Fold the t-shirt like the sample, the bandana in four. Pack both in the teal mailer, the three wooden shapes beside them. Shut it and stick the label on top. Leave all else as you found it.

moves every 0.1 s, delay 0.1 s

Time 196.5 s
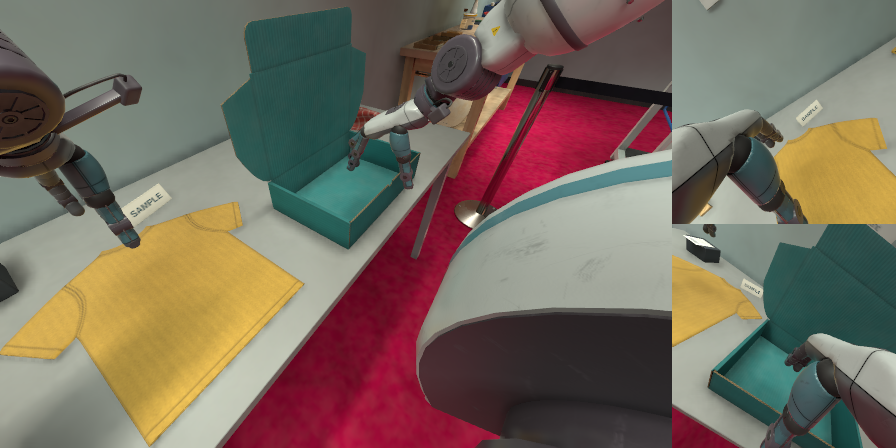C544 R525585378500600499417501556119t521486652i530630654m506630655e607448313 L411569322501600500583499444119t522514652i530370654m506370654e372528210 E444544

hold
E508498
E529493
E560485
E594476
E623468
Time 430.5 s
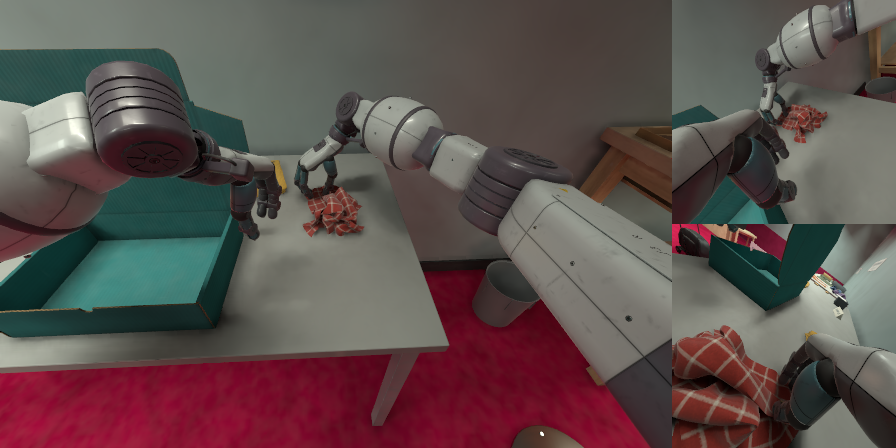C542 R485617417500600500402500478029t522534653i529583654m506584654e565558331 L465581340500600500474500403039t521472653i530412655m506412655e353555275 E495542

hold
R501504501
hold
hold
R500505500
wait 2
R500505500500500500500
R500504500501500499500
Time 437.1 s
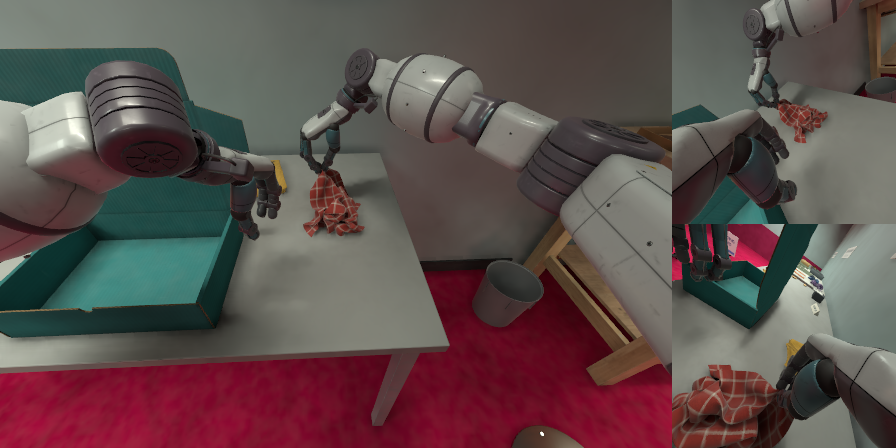C542 R490589410500600501400500502000t521552651i530569654m506568653e588545328 L465581340500600500474500403039t521472653i530412655m506412655e353555274 E495542

R510469486500511502500
R510471485500511502500
R510470485500511502500
R511471484500511502500
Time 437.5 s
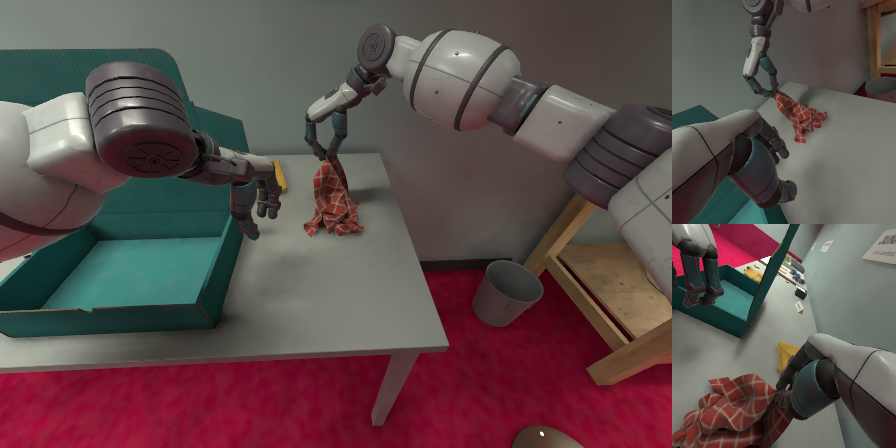C542 R494577404498600501402498519000t521552651i530569654m506568653e600540324 L465581340500600500474500404039t521472653i530412655m506412655e353555274 E495542

R512472484500511501500e528483487
R511472483500511502500e525482488
R511472482500510502500e524484487
R511472482501510502500
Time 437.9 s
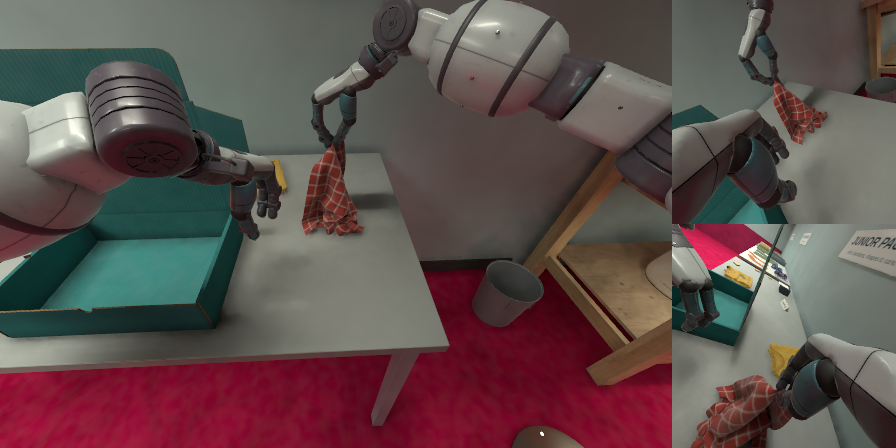C542 R498565397496600502406495534000t521552651i530569654m506569653e611534319 L465581340500600500474500404039t521472653i530412655m506412655e353555274 E495542

R512473482501511501500
R511474481500511502500
R511474480500511502500
R511474479500512502500e520483485
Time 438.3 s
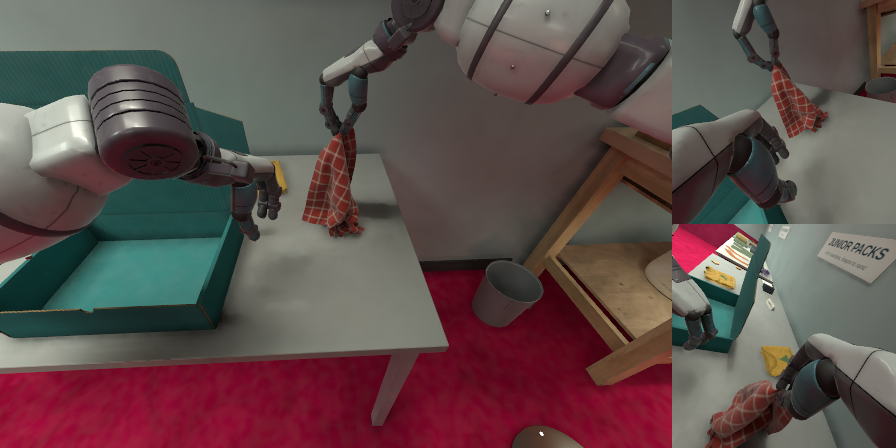C542 R503555390494600504413493548000t521552651i530569654m506569653e620529313 L465581341500600500474500404039t521472653i530412655m506412655e353555274 E495542

R510473478500512502500
R509474477501512502500
R509476477502512502500
R509476477503513502500
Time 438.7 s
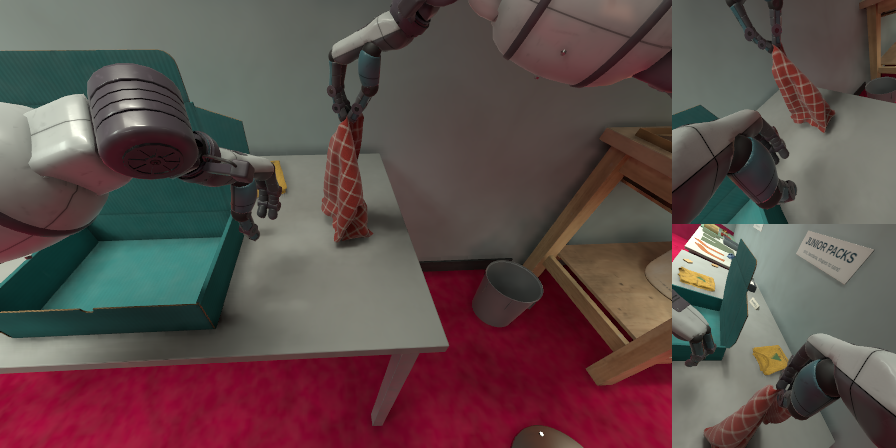C542 R507544380492599507423489563000t521552651i530569654m506569653e629522306 L465581340500600500474500403039t521472653i530412655m506412655e353555274 E495542

R509476476503513502500
R508477475503513502500e514483484
R508477475503513502500
R508478474503513502500
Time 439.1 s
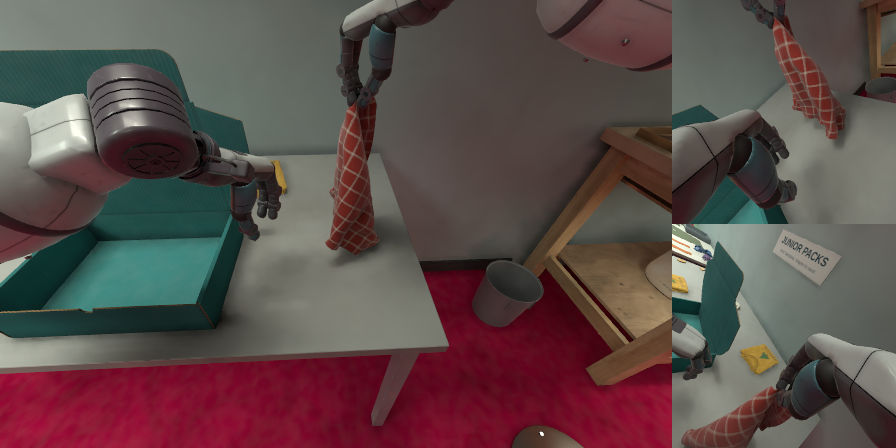C542 R510534370491599514436484575000t521552651i530569654m506569653e635516299 L465581340500600500474500404039t521472653i530412655m506412655e353555274 E495542

R508479473502513502500
R507479473502513502500
R507479473503513502500
R507480472503513502500e504483489
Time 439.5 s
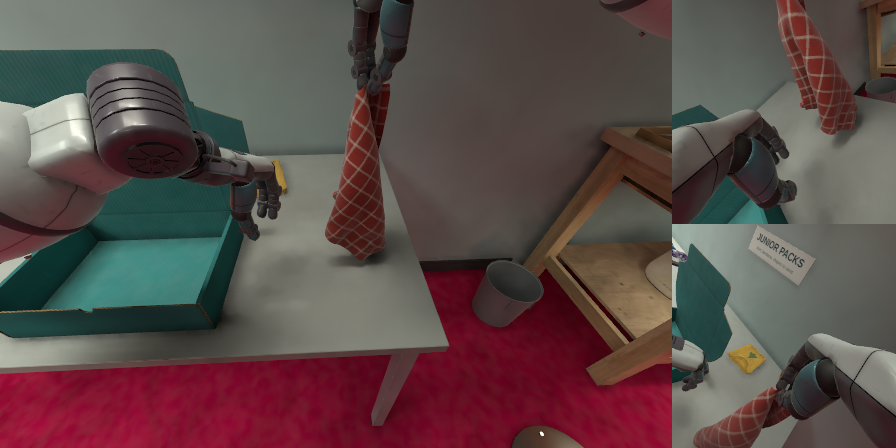C542 R514525359490598519452478585000t521552651i530569654m506569653e639511294 L465581340500600500474500404039t521472653i530412655m506412655e353555274 E495542

R506482472503513501500
R504486477502510501500
R502491483501507501500
R502496492
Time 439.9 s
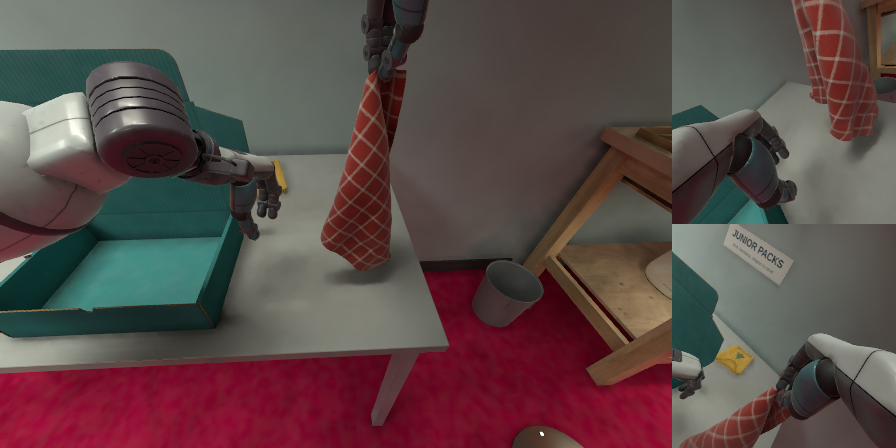C542 R516519350491597524466474590000t521552651i530569654m506569653e640506291 L465581340500600500474500403039t521472653i530412655m506412655e353555275 E495542

hold
hold
hold
hold
